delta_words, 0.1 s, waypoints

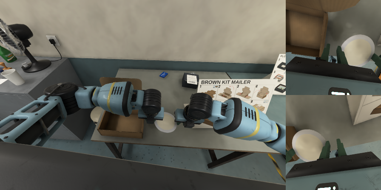R 198 499 270, 0 98 21, 99 3 -11, 22. L 39 499 288, 4 98 20, 99 -2 -11, 23. Base. Head 8 47. Camera 1419, 0 73 68, 100 0 0

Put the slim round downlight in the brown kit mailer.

R left 56 up 2 away 10 tipaway 0 open 1 L left 50 up 1 away 8 tipaway 0 open 2 B500500500 E503501
